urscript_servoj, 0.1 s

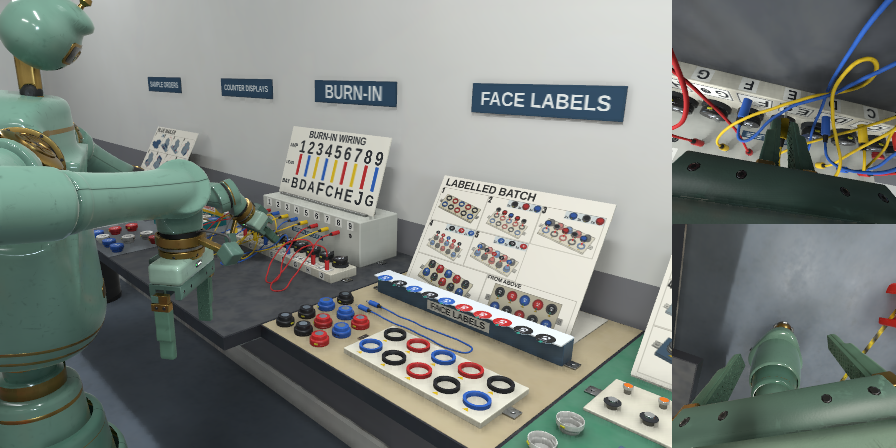R joints 60 98 -59 143 -122 98 -132, 284 -369 157, -1 0 -100, -54 -84 0, 110. L joints 50 49 -57 103 42 -86 -83, 593 324 60, 67 24 -71, -35 94 0, 11. Torso joints 305. Base. Camera 228 -1131 528, 34 90 -28, 93 -36 -1
servoj([1.0444, 1.7168, -1.0239, 2.4878, -2.1273, 1.7137, -2.2998]) # right
rq_move(0) # right
servoj([0.8658, 0.8466, -1.0006, 1.7899, 0.7265, -1.4970, -1.4426]) # left
rq_move(230) # left
set_torso([0.305])
set_base([0.000, 0.000, 0.0000])

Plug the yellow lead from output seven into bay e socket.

servoj([0.8604, 0.8450, -1.0045, 1.7809, 0.7144, -1.4835, -1.4439]) # left
rq_move(255) # left
set_base([0.000, 0.000, -0.0002])
